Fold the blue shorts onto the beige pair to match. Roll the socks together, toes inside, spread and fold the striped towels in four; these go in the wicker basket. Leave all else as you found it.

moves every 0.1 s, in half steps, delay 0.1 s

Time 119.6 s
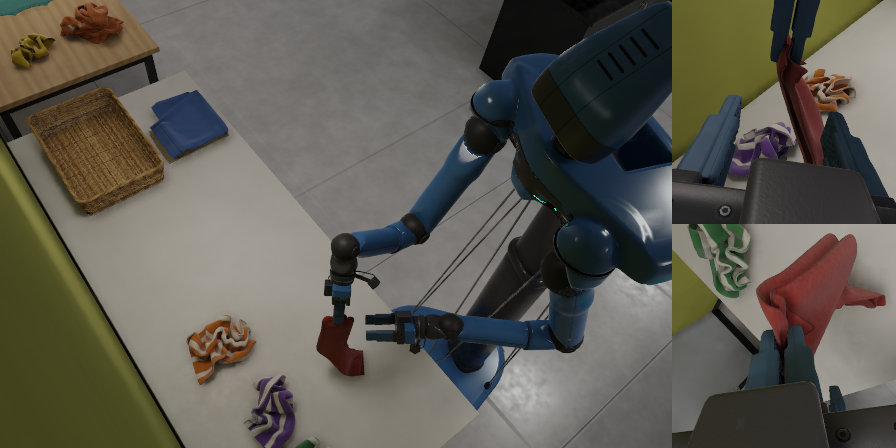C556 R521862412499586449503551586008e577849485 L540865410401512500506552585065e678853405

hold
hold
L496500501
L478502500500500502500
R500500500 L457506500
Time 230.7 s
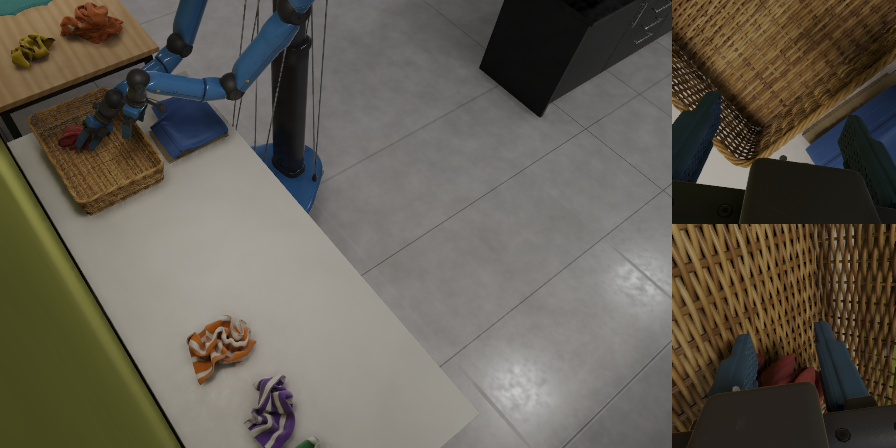C556 R281924607444570456445428457047e367861689 L336885600472596496523511597094e424853628

hold
hold
R503490504497506496503 L514500497502496500500
R503480507494512491507 L527500495502490500500
R506470511493518483500 L539500490500486500500
R509464515491524477511 L550502486500484498500
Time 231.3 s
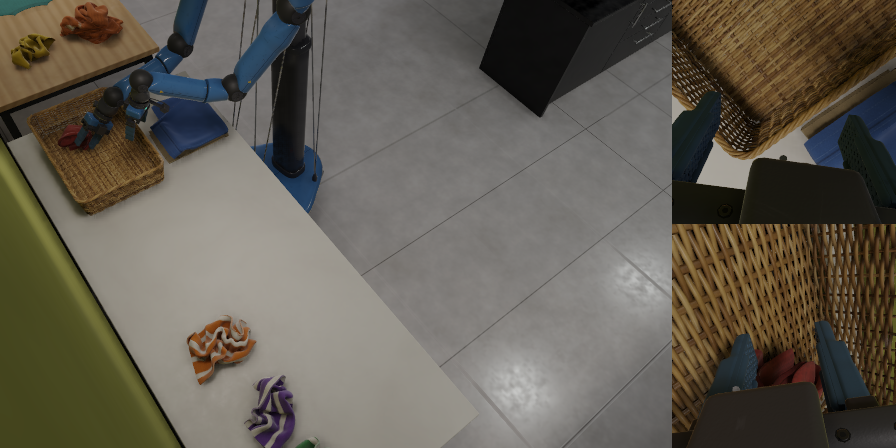C556 R281921609444571457439430463054e368862690 L340885599473596495518510598094e426854629

R511460514491526477500 L556502485502482498500
R509460515491526477505 L554504485502480498500
R509462513490526478500 L552504486502480498500
R507466513490526478504 L551502488502482498500
R505474513490528480500 L544502487502484500500
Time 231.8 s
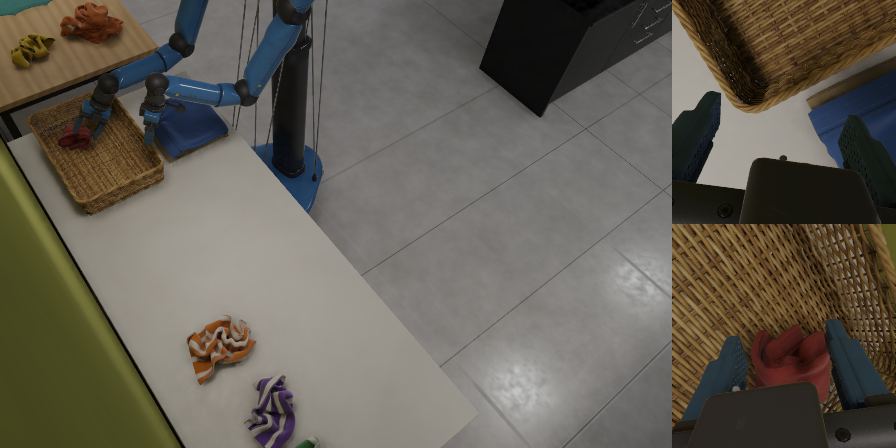C556 R284911612451579463419444487067e368863691 L355886595476597492500509600094e435860630

R504480511490530482500 L540502488502486500500
R504488511493530483500 L537502491500488498500
R502492512493530485505 L531500490500490498500
R500498512493532485500 L527502491502490500500
R500502512491532485500 L525500493502490500500
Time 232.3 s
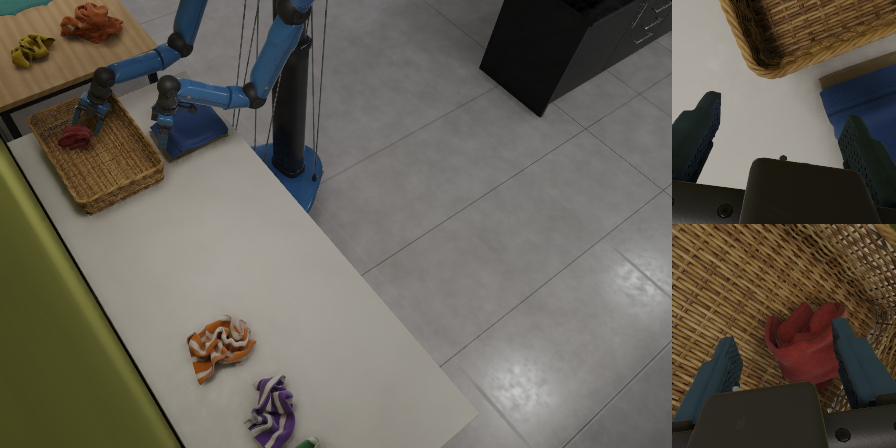C556 R284906616455584470411458516072e367862690 L365887592477597490488508599094e442864630

R500502512491532485500 L525500493500492500500
R500500512493532487504 L527500491500492500500
R500500510493532487500 L527500491500490500500
R502502510491532485503 L525502493502490500500
R500502512491532485500 L525502493502490500500
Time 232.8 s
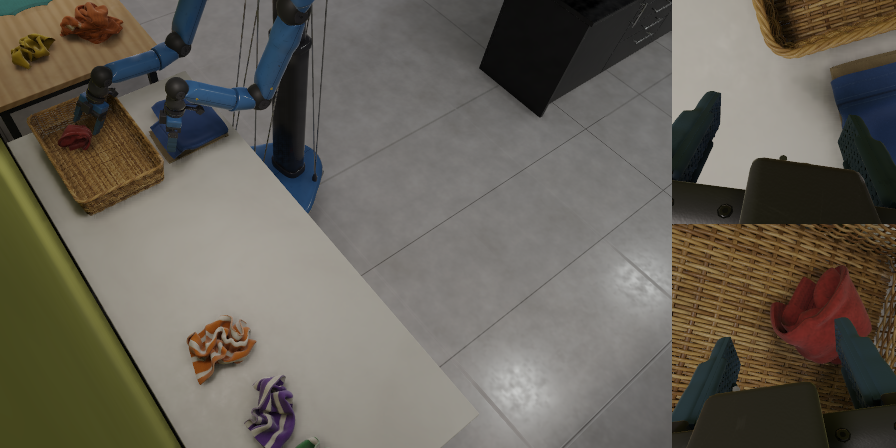C556 R284907619458588477416472547079e366861689 L372887590478597488479507598094e447866631

R500502512493532487500 L525500491500492500500
R502502510493532487500 L525500493500492500500
R504502509493532485504 L527502493500490500500
R502500510491532485500 L527500491500490500500
R502500510491532487503 L525500491502490500500
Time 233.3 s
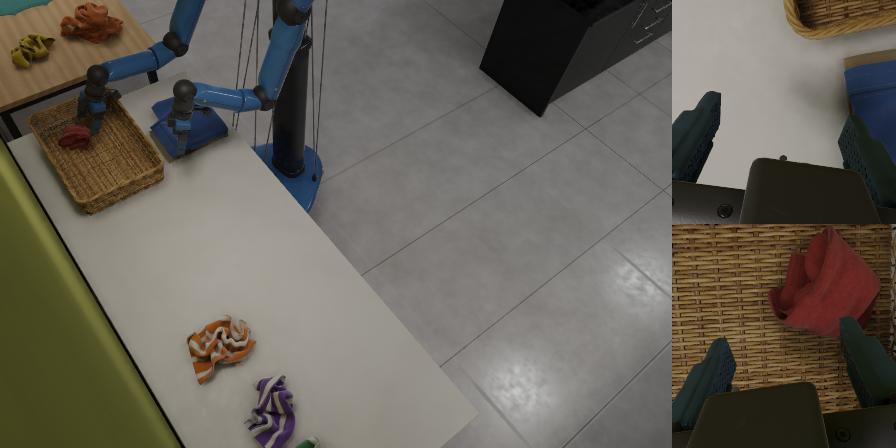C556 R285908622464592482432488572083e364860688 L379887587479597487471506595094e451867632

R502502512493532487500 L525500493502492500500
R502502512493532485500 L525500493500492500500
R502500510491532485500 L525500493500490500500
R502500510491532485504 L527500493500490500500
R502500510493532485500 L527502491502490500500
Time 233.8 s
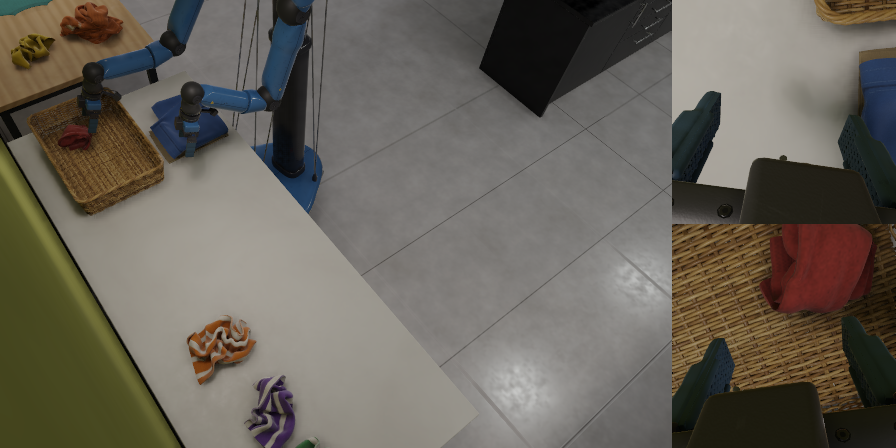C556 R285908625471595485457502590090e362858687 L386887585480597486462505592094e455869633

R502500510493532487503 L525500491502492500500
R502502510491532487500 L525500493500492500500
R502502510491530487500 L525502493500490500500
R502500508494524489500 L521500494500492500500
R503500506496518491500 L513498495500496500500
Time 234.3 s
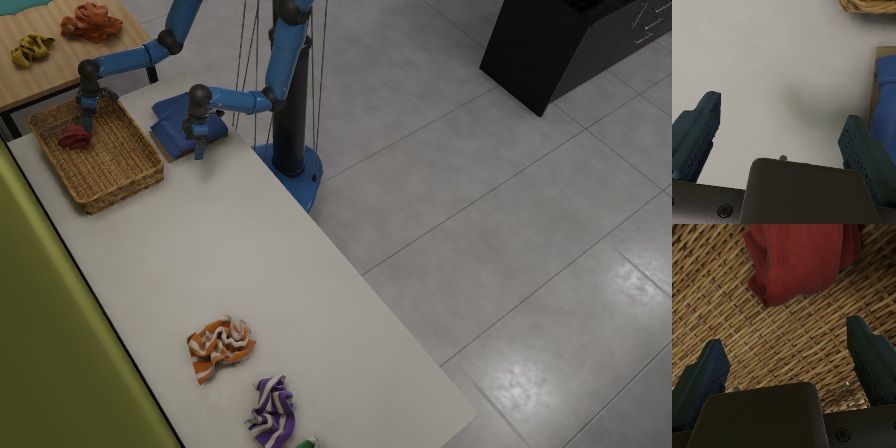C556 R286909627479597485487512598093e359858688 L393888583481597485454504589094e459870634

L507500497500498500500
R500500500500502500500
hold
R500500500500500500500
R502496500 L502500500
